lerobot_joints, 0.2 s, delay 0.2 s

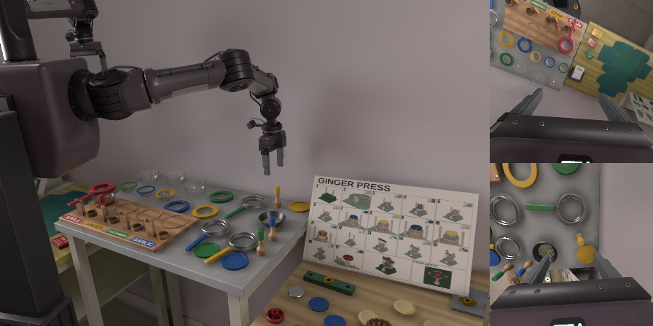R joints 107 64 -127 69 -72 14 23, 492 -525 167, -1 0 -100, 95 -31 -1, 85. L joints 143 7 -145 63 -85 65 121, 566 184 496, 0 0 -100, 0 100 0, 110. Torso joints 917. Base. Camera -748 -776 636, 91 26 -33, 25 -97 -7
{"right_j1.pos": 106.7, "right_j2.pos": 63.6, "right_j3.pos": -127.1, "right_j4.pos": 68.9, "right_j5.pos": -72.2, "right_j6.pos": 14.5, "right_j7.pos": 23.1, "right_grip.pos": 77, "left_j1.pos": 142.7, "left_j2.pos": 6.8, "left_j3.pos": -145.3, "left_j4.pos": 62.6, "left_j5.pos": -84.7, "left_j6.pos": 64.8, "left_j7.pos": 121.3, "left_grip.pos": 100, "t1.pos": 916.7, "forward.pos": 0.0, "left.pos": 0.0, "turn_left.pos": 0.0}

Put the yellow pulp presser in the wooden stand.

{"right_j1.pos": 95.1, "right_j2.pos": 55.9, "right_j3.pos": -126.2, "right_j4.pos": 57.1, "right_j5.pos": -63.5, "right_j6.pos": 19.0, "right_j7.pos": 22.8, "right_grip.pos": 36, "left_j1.pos": 143.0, "left_j2.pos": 7.2, "left_j3.pos": -144.9, "left_j4.pos": 63.2, "left_j5.pos": -84.8, "left_j6.pos": 64.4, "left_j7.pos": 121.6, "left_grip.pos": 100, "t1.pos": 916.7, "forward.pos": 0.1, "left.pos": 0.0, "turn_left.pos": 0.0}
